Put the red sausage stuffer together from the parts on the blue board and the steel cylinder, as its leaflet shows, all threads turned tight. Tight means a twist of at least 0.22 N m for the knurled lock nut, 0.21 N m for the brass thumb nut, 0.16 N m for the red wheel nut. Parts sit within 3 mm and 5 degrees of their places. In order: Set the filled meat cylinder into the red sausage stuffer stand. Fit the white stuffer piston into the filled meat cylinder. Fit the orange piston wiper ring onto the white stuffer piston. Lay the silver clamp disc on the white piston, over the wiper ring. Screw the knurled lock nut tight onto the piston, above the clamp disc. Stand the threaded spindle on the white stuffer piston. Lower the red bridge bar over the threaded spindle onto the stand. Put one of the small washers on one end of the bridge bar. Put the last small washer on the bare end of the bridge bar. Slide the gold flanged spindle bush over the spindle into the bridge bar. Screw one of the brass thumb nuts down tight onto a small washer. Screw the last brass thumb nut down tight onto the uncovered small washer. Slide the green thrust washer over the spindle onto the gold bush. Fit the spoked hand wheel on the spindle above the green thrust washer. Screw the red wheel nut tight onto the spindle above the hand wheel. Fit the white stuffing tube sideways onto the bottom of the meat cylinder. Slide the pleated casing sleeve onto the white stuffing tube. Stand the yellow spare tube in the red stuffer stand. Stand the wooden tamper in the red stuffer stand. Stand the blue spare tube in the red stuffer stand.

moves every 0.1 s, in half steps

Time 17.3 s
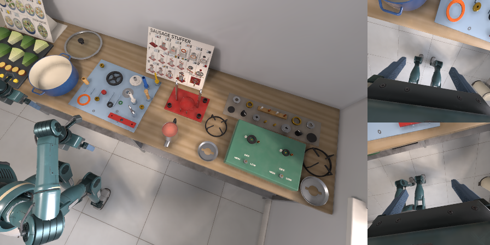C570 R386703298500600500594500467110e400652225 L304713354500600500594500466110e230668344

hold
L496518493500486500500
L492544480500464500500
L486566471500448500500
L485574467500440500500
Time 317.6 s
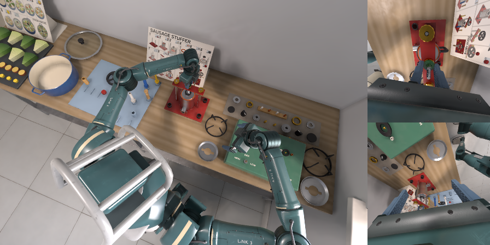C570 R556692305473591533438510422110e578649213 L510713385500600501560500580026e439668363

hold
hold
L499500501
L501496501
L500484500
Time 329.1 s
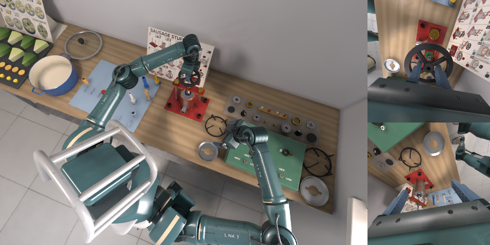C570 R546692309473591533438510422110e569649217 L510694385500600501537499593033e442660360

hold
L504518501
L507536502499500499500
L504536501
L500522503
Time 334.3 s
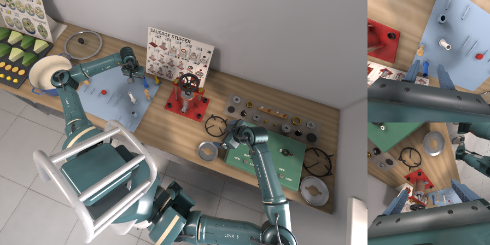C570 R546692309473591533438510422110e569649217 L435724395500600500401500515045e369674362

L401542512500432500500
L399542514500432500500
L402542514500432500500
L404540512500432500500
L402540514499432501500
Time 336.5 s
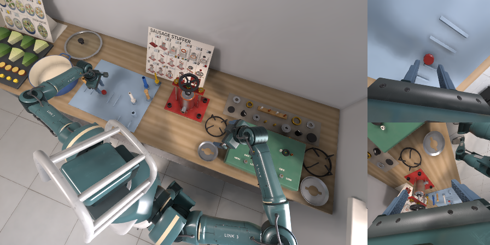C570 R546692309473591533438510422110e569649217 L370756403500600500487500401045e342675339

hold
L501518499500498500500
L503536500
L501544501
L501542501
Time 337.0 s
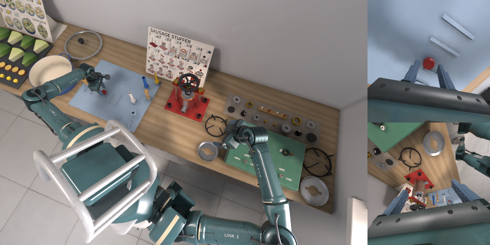C570 R546692309473591533438510422110e569649217 L370762404500600500488500401045e344676341

L500534500501500501500
L499524499
L500512500
L500504500
hold
L500500500500500500460
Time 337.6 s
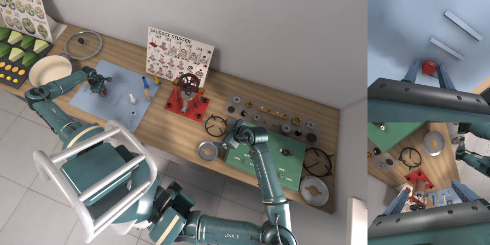C570 R546692309473591533438510422110e569649217 L370768403500600500488500401045e345677343

L500500500500500500460
L500500500500500500460
L500500500500500500464
hold
hold
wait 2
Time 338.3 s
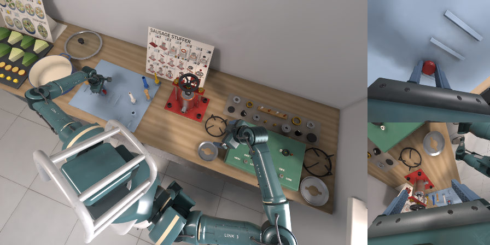C570 R546692309473591533438510422110e569649217 L370768403500600500488500401030e345677343

L500476500
L501450499
L511424497
L527410496
L552412494
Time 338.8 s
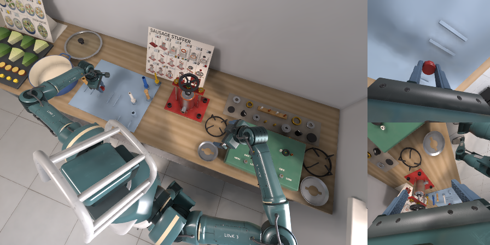C570 R546692309473591533438510422110e569649217 L373753403500600500488500401030e342675339

L574424490
L588438487
L595446486
L598454486
L601458486
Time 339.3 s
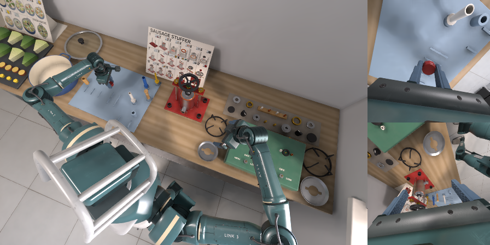C570 R546692309473591533438510422110e569649217 L396737400500600500488500401030e346675344

L599462488
L602462488
L602460488
Re500500500 L602460485e560496548
L602462485
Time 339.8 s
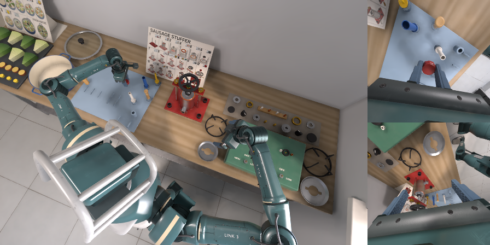C570 R546692309473591533438510422110e569649217 L423726396500600500488500401030e360677356

L602462488
L602462488
L601460486
L601462486
L602460485
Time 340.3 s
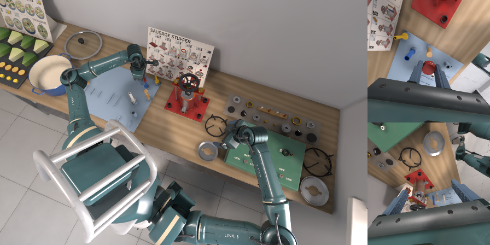C570 R546692309473591533438510422110e569649217 L450716393500600500488500401030e381675367

L602462485
L604460486e596474516
L602462488
L601460486e599464502
L599462485e596458493
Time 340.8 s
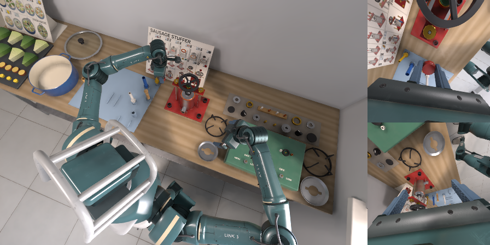C570 R546692309473591533438510422110e569649217 L477706389500600500488499401030e407668371

L601462486e596460485
L601462486
L601462486
L594464488
L581470489
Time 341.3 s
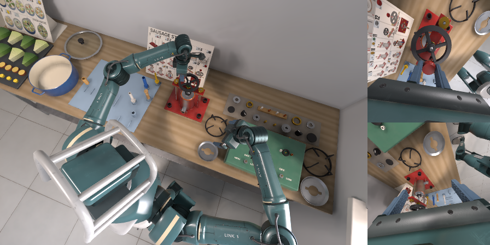C570 R546692309473591533438510422110e569649217 L501696386500600500488500401030e435659363

L550482494
hold
hold
hold
hold
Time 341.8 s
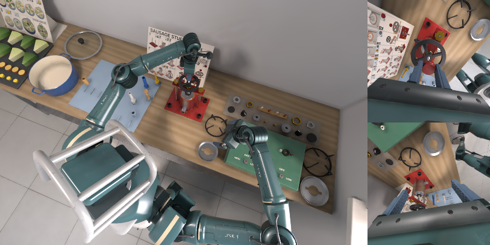C570 R546692309473591533438510422110e569649217 L510693385500600500488500401030e442657360

hold
L500512500499500501500
L501524501
L503526503
L501522501
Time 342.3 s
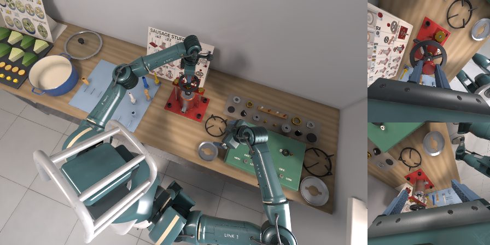C570 R546692309473591533438510422110e569649217 L510697385499600500488500401030e442659360

L500518500
L500516500
L501512501
L503508500
L504504499
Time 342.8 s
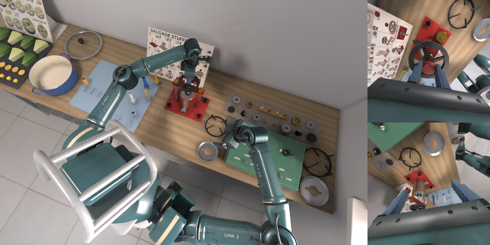C570 R546692309473591533438510422110e569649217 L510701385500600500488500401030e442661361

L504504499
L501506501
L499506501
L497504500
hold
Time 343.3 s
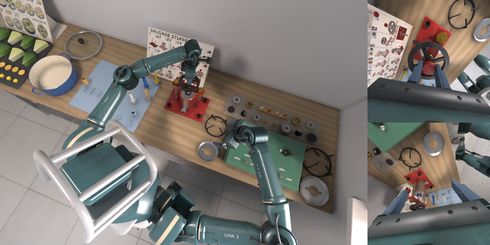C570 R546692309473591533438510422110e569649217 L511702385499600500488500401030e442662361

hold
hold
L500502500
L501506499
L501512499
L500516500499508499500
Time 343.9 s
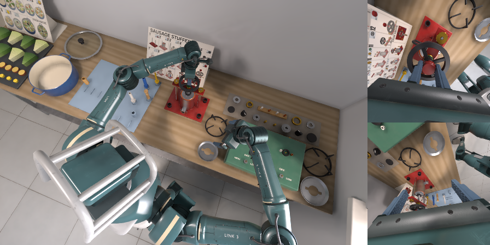C570 R546692309473591533438510422110e569649217 L511703385499600500488500401030e442662361

L500512500499548499500
L500512500499592499500
L503512500500616500500
L501512501500620500500
L501512501499622499500
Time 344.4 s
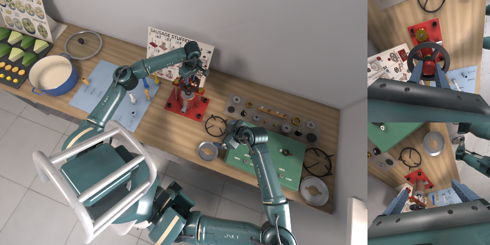C570 R546692309473591533438510422110e569649217 L511703385499600500423499437030e441663361

L501512501499622499500
L501512501499620499500
L501512501500620497500
L501512501500620497500
L503512503500622497500
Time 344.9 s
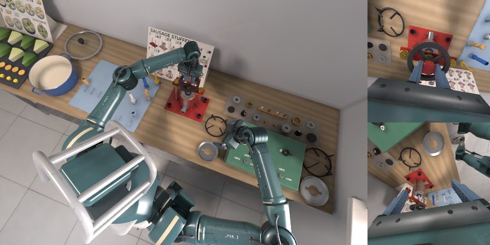C570 R546692309473591533438510422110e569649217 L510703385499600500413499549030e441663361

L503512503500620497500
L503512503499620499500
L501512501499620499500
L501512501499620499500
L501512501499620499500
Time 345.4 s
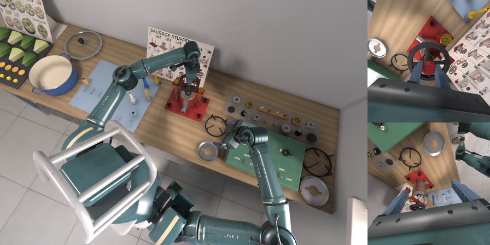C570 R546692309473591533438510422110e569649217 L510703385500600500504500600030e441663361

L503512503499622499500
L503512503499620499500
L501512501499620499500
L501512501500622497500
L501512501499622499500
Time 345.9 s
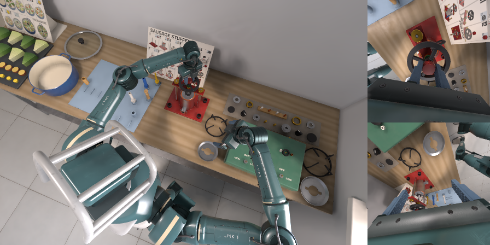C570 R546692309473591533438510422110e569649217 L510703385500600500591500542030e441663362

L504512501499620499500
L504510501499620499500
L504508501499620499500
L503506500499620496500
L503504500499622496500
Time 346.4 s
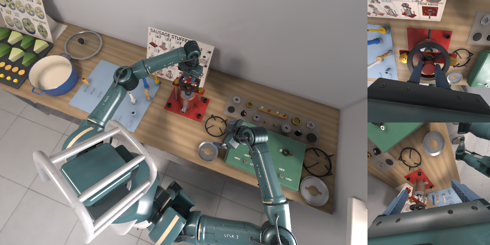C570 R546692309473591533438510422110e569649217 L510703385500600499580500440030e442664361

L503502500500612497511
L504500499499572499500
L503500500499528499500
hold
L499500501500492500500
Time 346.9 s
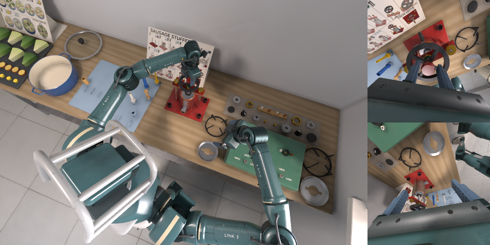C570 R546692309473591533438510422110e569649217 L511704385500600499548499412041e442664361

L500500500500452500500
L499500499501406501500
L499500499501384501500
L500500500500378500500
L500500500500380500500
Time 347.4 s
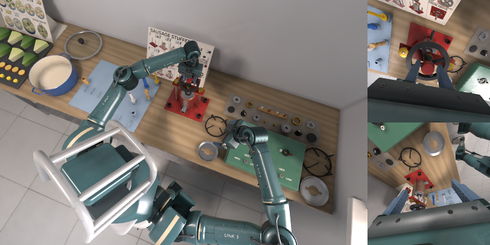C570 R546692309473591533438510422110e569649217 L511704385500600499598499482041e441664361

L500500500499380501500
L500500500499378501500
L500500500500380500500
L500500500501380501500
L499500501501380501500
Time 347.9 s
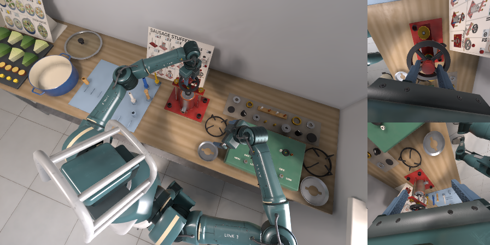C570 R546692309473591533438510422110e569649217 L511704385501600499569500573041e441663362

L501500501500380500500
L501500501500378500500
L500500500499378501500
L499500499499378501500
L500500500501380501500
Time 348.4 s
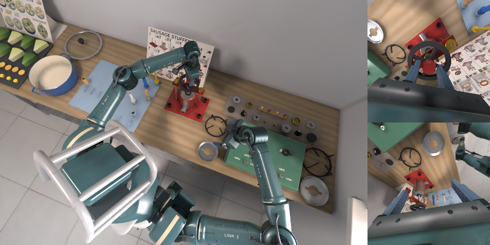C570 R546692309473591533438510422110e569649217 L511704385500600500455501589041e441663361

L500500500501380501500
L500500500500380500500
L500500500500380500500
L500500500499380501500
L500500500499380501500
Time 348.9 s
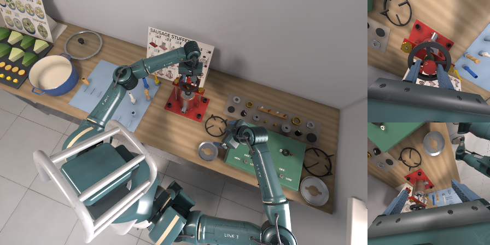C570 R546692309473591533438510422110e569649217 L511704385500600500400500500041e441663361

L500500500500380503500
L500500500501378501500
L500500500500380500500
L500500500500378500500
L500500500499380501500
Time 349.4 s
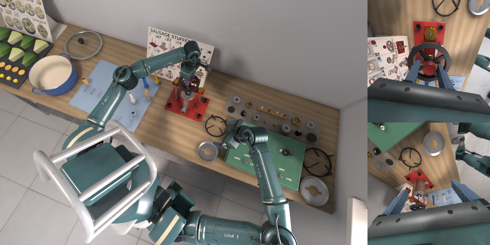C570 R546692309473591533438510422110e569649217 L511703385500600500455500411041e441663361

L500500500499388501460
L500500500499428501500
L500500500500472500500
hold
hold
hold
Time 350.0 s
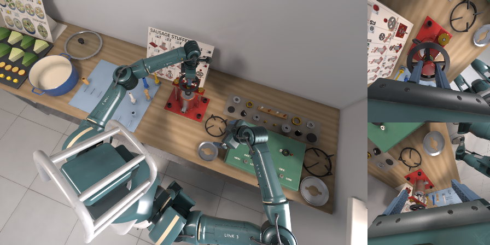C570 R546692309473591533438510422110e569649217 L511703385500600499497499400031e441663361

L500504500500550500500
L500506500500598500500
L500508500500620500500
L500512500500622500500
L501512501501622499500
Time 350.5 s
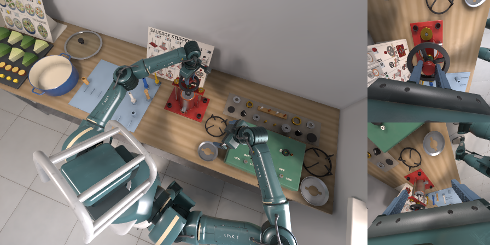C570 R546692309473591533438510422110e569649217 L510703385499600499427499431031e442663361

L501512501500622497500
L501512501500622497500
L503512503500622497500
L503512503500622497500
L503512503500622497500
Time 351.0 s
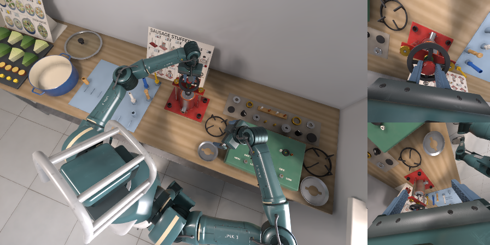C570 R546692309473591533438510422110e569649217 L510704385499600500406499535031e441663361

L504512501500622497500
L504512501499622499500
L504512501499622499500
L503512500499622499500
L503512500500622497500
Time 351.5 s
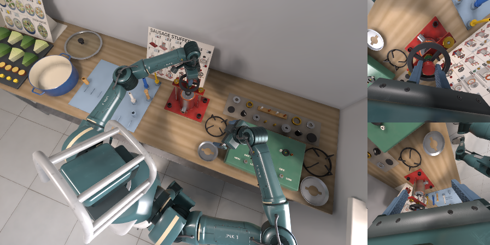C570 R546692309473591533438510422110e569649217 L510704385500600500489500599031e441663361

L503512500499622499500
L503512500499624499500
L503512500499622499500
L503512500499622499500
L503512500499622499500
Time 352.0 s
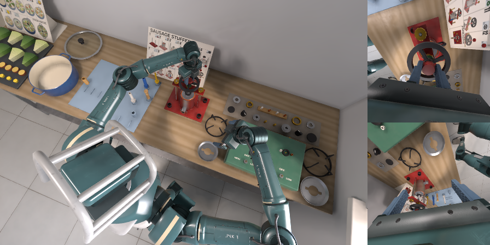C570 R546692309473591533438510422110e569649217 L510704385500600499584500555031e441664361

L503512500499622499500
L503510500500622497500
L503508500500624497500
L501506501499622499500
L503504500499622499500
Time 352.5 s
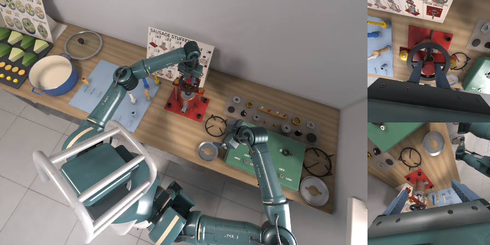C570 R546692309473591533438510422110e569649217 L510704385499600499586500449031e441664361

L503500500499614499510
L503500500500574497500
L503500500500528497500
L500500500499504499500
L500500500499492499500
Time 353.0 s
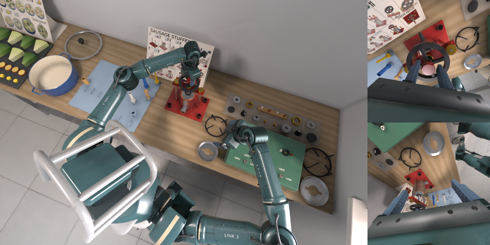C570 R546692309473591533438510422110e569649217 L511704385500600499547499412041e441664361

L500500500500450500500
L500500500501406501500
L500500500500384503500
L500500500499380501500
L500500500500378500500
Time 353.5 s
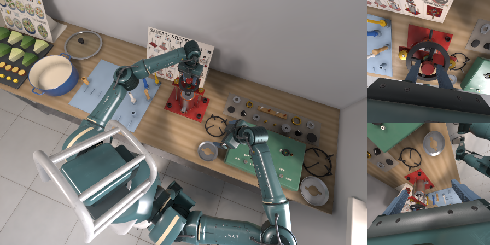C570 R546692309473591533438510422110e569649217 L511704385500600499596500471041e441664361

L500500500500380500500
L500500500500380500500
L500500500500380500500
L500500500500378503500
L499500501500378503500
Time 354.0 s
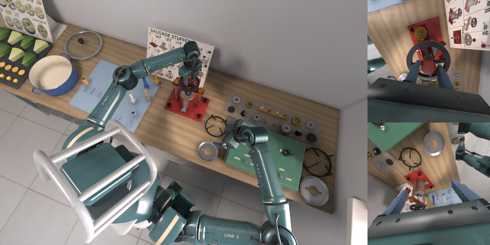C570 R546692309473591533438510422110e569649217 L511704385500600499568500573041e441663361

L500500500500380500500
L500500500500380500500
L500500500500380500500
L501500501501378501500
L501500501501380501500
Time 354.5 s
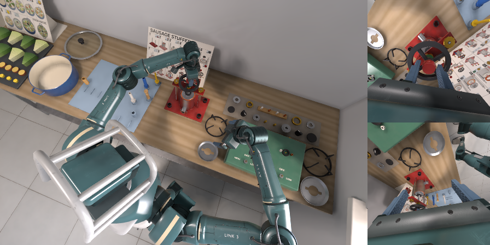C570 R546692309473591533438510422110e569649217 L511704385501600500466500594041e441663362

L500500500499380501500
L499500499499380501500
L500500500500378500500
L500500500501378501500
L500500500500380503500
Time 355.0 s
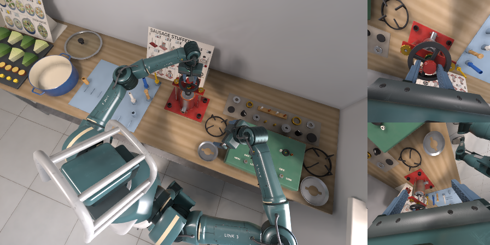C570 R546692309473591533438510422110e569649217 L511704385500600500401500511041e441663361

L500500500499380501500
L500502500500380500500
L500502500501378501500
L500500500500378503500
L500500500499380501500
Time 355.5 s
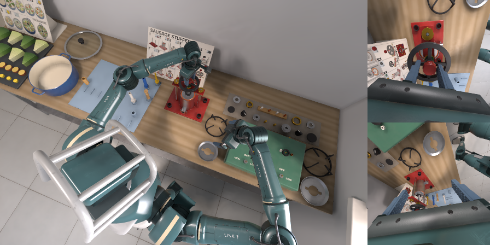C570 R546692309473591533438510422110e569649217 L511704385499600499446499416041e442663361

L500500500500388500460
L499500499500428500500
L500500500500474500500
L500500500500496500500
hold
